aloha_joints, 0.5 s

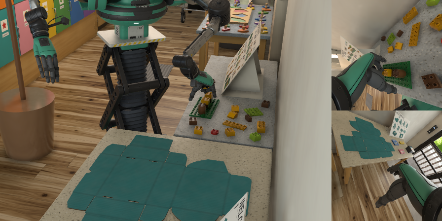R joints 16 139 -53 129 -24 5 141, 329 -461 241, 0 0 -100, 100 0 0, 96, tips 15 -12 123, 21 106 124, 4 106 125, -13 107 122, -28 104 102. L joints 81 15 -108 75 73 -109 136, 434 133 83, -34 10 -93, -19 -98 -3, 63, tips 15 5 125, 18 -101 125, 6 -45 89, -10 -41 65, -21 -39 59. Torso joints 310. Base. Camera 1891 -763 843, -81 40 -44, 44 90 2
[1.407, 0.262, -1.877, 1.313, 1.276, -1.910, 2.377, 0.66, 0.015, 0.005, 0.125, 0.018, -0.101, 0.125, 0.006, -0.045, 0.089, -0.010, -0.041, 0.065, -0.021, -0.039, 0.059, 0.278, 2.417, -0.920, 2.245, -0.419, 0.083, 2.460, 1.00, 0.015, -0.012, 0.123, 0.021, 0.106, 0.124, 0.004, 0.106, 0.125, -0.013, 0.107, 0.122, -0.028, 0.104, 0.102, 0.310, 0.000, 0.000, 0.000]

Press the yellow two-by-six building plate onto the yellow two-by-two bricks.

[1.407, 0.262, -1.877, 1.313, 1.275, -1.910, 2.377, 0.72, 0.015, 0.013, 0.123, 0.016, -0.104, 0.124, 0.006, -0.044, 0.074, -0.010, -0.041, 0.066, -0.021, -0.039, 0.060, 0.278, 2.417, -0.920, 2.245, -0.419, 0.083, 2.460, 1.00, 0.015, -0.012, 0.123, 0.021, 0.106, 0.124, 0.004, 0.106, 0.125, -0.013, 0.107, 0.122, -0.028, 0.104, 0.102, 0.310, 0.000, 0.000, 0.000]
